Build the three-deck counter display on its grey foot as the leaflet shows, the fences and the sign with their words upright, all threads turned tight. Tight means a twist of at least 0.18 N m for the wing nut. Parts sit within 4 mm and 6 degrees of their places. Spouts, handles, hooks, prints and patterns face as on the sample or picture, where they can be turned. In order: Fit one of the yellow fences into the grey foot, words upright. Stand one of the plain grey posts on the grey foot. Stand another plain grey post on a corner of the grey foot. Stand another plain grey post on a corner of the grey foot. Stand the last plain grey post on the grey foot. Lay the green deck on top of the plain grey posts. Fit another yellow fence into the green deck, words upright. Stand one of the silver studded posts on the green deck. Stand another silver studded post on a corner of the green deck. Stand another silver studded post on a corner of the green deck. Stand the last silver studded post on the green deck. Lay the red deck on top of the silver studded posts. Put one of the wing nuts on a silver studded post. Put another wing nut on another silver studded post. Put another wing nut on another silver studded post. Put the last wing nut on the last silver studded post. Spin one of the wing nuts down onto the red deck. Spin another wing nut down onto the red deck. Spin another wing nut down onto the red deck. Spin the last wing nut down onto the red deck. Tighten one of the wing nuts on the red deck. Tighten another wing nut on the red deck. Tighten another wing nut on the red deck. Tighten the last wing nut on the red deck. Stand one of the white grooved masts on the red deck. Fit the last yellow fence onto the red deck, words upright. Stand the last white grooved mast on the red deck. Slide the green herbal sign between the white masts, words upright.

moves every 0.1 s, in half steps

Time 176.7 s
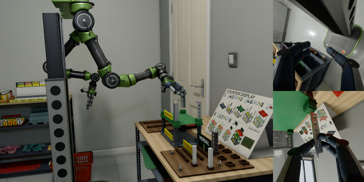C508 R570555606569562463554490584000t500492645i512507646m488509646e459530615 L408584691491574433463559571040t500529646i512472646m488472647e337508703

R497500500
R497504500
R497510500
R497512500498500501500
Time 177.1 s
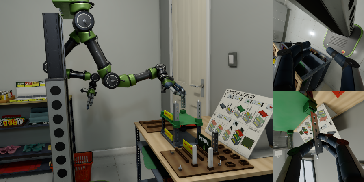C508 R570556606569561463554490584000t500492645i512507646m488509646e459530615 L408584691491574433463559571040t500529646i512472646m488472647e337508703

R497512500
R498510501
R498512501
R497512500
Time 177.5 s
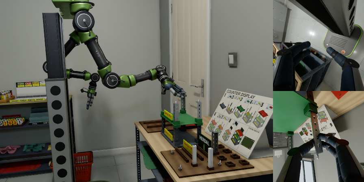C508 R570558606569562462554491584000t500492645i512507646m488509646e459530616 L408584691491574433463559571040t500529646i512472646m488472647e337508703

R497512500
R496516498
R499498498
hold
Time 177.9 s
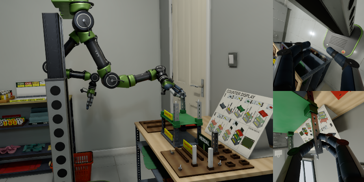C508 R570558606569561462554491584000t500492645i512508646m488509646e459530616 L407584691491574433463559571040t500529646i512472646m488472647e337508703

hold
hold
hold
hold
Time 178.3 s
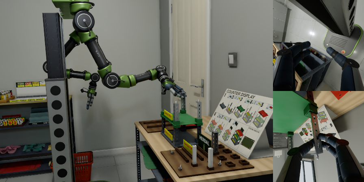C508 R570558606569562462554491584000t500492645i512507646m488509646e459530616 L408584691491574433463559571040t500529646i512472646m488472647e337508703

R497490500
R499484498
hold
hold
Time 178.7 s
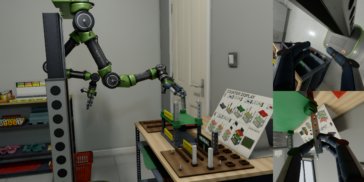C508 R570557606569562462554491584000t500492645i512507646m488508646e459530616 L408584691491574433463559571040t500529646i512472646m488472647e337508703

R497496500
hold
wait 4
R499498498503502503500
R499496498505504506500
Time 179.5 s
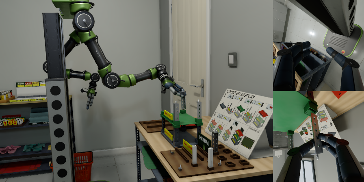C508 R570557606568563462554491583000t500492645i512507646m488508646e459530616 L408584691491574433463559571040t500529646i512472646m488472647e337508703

R499496498508506509500t500508497m500489494
R499496498506506511500
R499502498
R497506500
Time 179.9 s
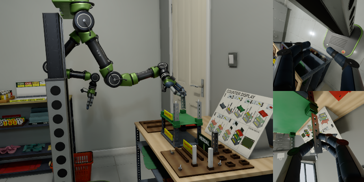C508 R570557606564567462557491582000t500492645i512507646m488507645e462528616 L408584691491574433463559571040t500529646i512472646m488472647e337508703

R497510500
R497510500
R497512500
R497512500
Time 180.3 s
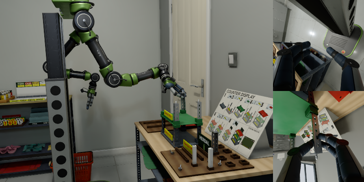C508 R570558606564567462557491582000t500492645i512507646m488507645e463528616 L408584691491574433463559571040t500529646i512472646m488472647e337508703

R497516500
R499498498m500491496
hold
hold
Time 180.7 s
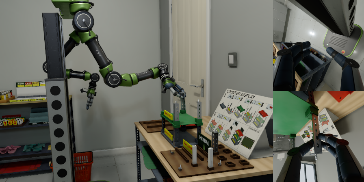C508 R570559606564567462557491582000t500491645i512507646m488507645e462528616 L408584691491574433463559571040t500529646i512472646m488472647e337508703

hold
hold
hold
R497490500
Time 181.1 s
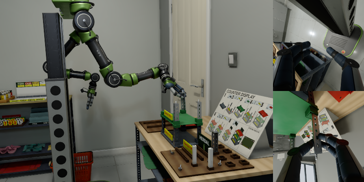C508 R570558606564567462557491582000t500491645i512507646m488507645e463528616 L408584691491574433463559571040t500529646i512472646m488472647e337508703

R497484500
R499484498
hold
hold
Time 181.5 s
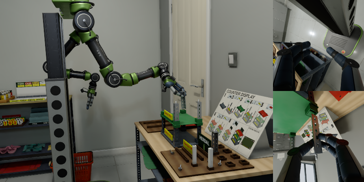C508 R570557605564567462557491582000t500491645i512507646m488507645e463528616 L408584691491574433463559571040t500529646i512472646m488472647e337508703

hold
hold
hold
R497498500t500510496m500492497
R496496501
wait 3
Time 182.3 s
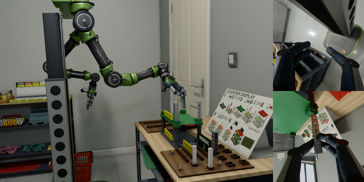C508 R570556606564567462557491582000t500492645i512507646m488507645e463528616 L408584691491574433463559571040t500529646i512472646m488472647e337508703

L514500492495494497500
L532502479488486494500
R499498498 L562504463478474492500
L585504449468464492500
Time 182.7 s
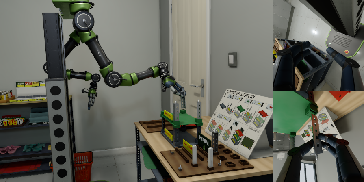C508 R570556606564567462557491582000t500492645i512507646m488507645e463528616 L413584688497570429459564565040t500529646i512472646m488472647e340510702

L605504439458456490500
L618502433451452491500
L627502428447452491500
L629500427445454496500
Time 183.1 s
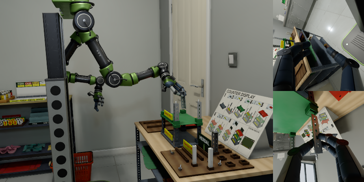C508 R570556606564567462557491582000t500492645i512507646m488507645e463528616 L432585676520549415450579534040t500529646i512472646m488472647e348518703

L629498427443456500500
L629496427444458504500
Ri500489495 L630494426444458510500
L630492426443460512500
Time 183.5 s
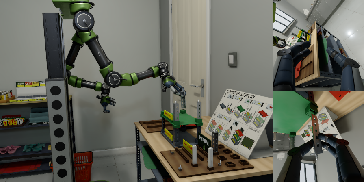C508 R570556606564567462557491582000t500492645i512507646m488507645e463528616 L455584664542522412445583494040t500529646i512472646m488472647e361526712

L630492426443460518500
L629490424444462522500
L631488423445462527500
L629488421444462530500
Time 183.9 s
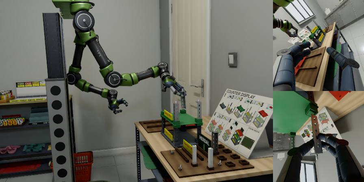C508 R570556606564567462557491582000t500492645i512507646m488507645e462528616 L477581651560499420441568456040t500529646i512472646m488472647e378533718

L629486421445462531500
L627486421448462534500
L627484418450462537500
L624484418452464539500
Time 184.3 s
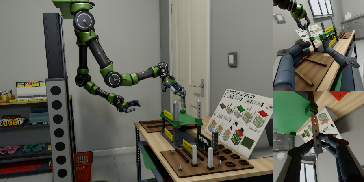C508 R570556606564567462557491582000t500492645i512507646m488507645e462528616 L500579638577490437444538426040t500529646i512472646m488472647e397537716

L618484423456464538500
R497498500 L606484430462468536500
L583486443470474529500
L559490458478482523500
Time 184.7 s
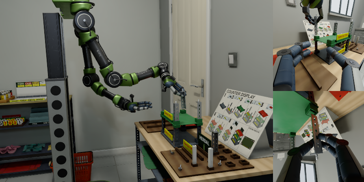C508 R570556605564567462557491582000t500492645i512507646m488507645e462528616 L519576626589495455455508411040t500529646i512472646m488472647e413537708

L532494476487488513500
hold
hold
hold
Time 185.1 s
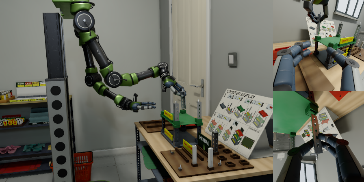C508 R570556605564567462557491582000t500492645i512507646m488507645e462528616 L524576623592498460460500408040t500529646i512472646m488472647e417536705

hold
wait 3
L498496501
hold
hold
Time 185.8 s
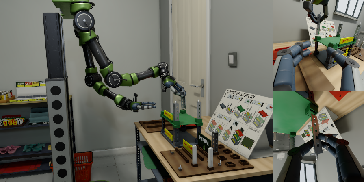C508 R570556605564567462557491582000t500492645i512507646m488507645e462528616 L524576623592498460460500408040t500529646i512472646m488472647e417536705

hold
hold
R498498501504498505500
R501500502506496511500
R501502502m500493497
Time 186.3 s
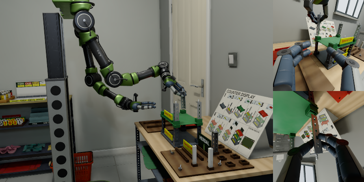C508 R570556606562570465556492582000t500492645i512507646m488507645e463528616 L524576623592498460460500408040t500529646i512472646m488472647e416536705

R500506500
R498510501500500503500
R497512500
R498512501
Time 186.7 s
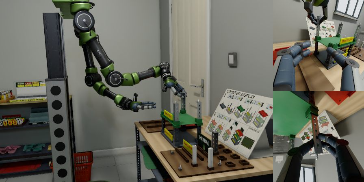C508 R571558606561571465556492582000t500492645i512507646m488507645e464528616 L524576623592498460460500408040t500529646i512472646m488472647e416536705

R496514501
R497498500
R497496500
hold
